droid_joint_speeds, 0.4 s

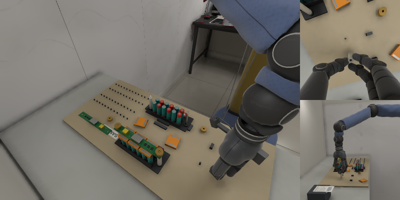R joints 97 30 -113 80 -72 9 -10, 890 -226 76, 0 0 -100, -87 50 0, 1, tips 0 -14 176, 15 15 179, -15 5 176. Torso joints 711. Base. Camera 1147 -312 529, -64 -37 -67, -46 88 -5

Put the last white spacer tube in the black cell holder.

[0.12, 0.00, -0.06, 0.05, 0.00, 0.08, 0.04, 1.00, 0.000, 0.000, 0.000, 0.000, 0.000, 0.000, 0.000, 0.000, 0.000, 0.003, 0.000, 0.000, 0.000]
